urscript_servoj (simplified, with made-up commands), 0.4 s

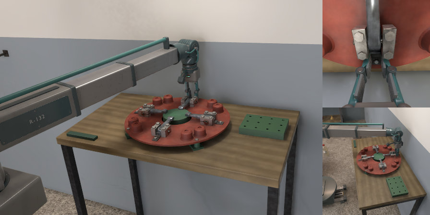R joints 16 91 224 223 0 -87 -16, 936 -245 871, 6 -1 -100, 0 100 -1, 20. Torso joints 597. Camera -374 -805 1468, 80 44 -41, 44 -89 -9
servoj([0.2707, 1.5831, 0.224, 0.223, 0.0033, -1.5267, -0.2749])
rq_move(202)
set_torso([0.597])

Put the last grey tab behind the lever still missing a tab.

servoj([0.2707, 1.5818, 0.223, 0.223, 0.0033, -1.5245, -0.2750])
rq_move(175)
